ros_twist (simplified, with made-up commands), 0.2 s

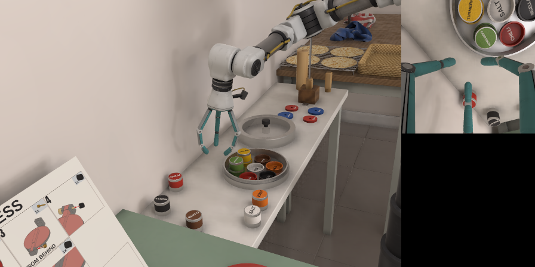R 584 -5 92, 14 1 -99, -32 95 -3, 54, tips 0 -33 200, 29 17 199, -28 16 199. Camera 190 1090 724, 34 -83 -44, -94 -34 -8

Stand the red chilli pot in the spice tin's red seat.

twist: {linear: {x: 0.150, y: 0.169, z: 0.003}, angular: {x: 0.05, y: -0.33, z: 0.07}}
gripper: {position: 0.053}
thumb: {thumb_x: 0.000, thumb_y: 0.000, thumb_z: 0.000}
index: {index_x: 0.000, index_y: 0.000, index_z: 0.000}
middle: {middle_x: 0.000, middle_y: 0.000, middle_z: 0.000}
